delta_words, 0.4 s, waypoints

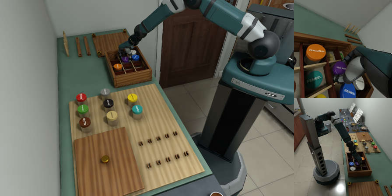R -135 693 1081, 0 100 0, -85 0 53, 30, tips 15 15 124, 15 77 125, 6 44 66. Base. Camera 767, 0 70 72, 100 -1 0

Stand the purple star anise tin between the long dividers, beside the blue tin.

R right 1 tipaway 0 open 4t501498500i499503500m500500503
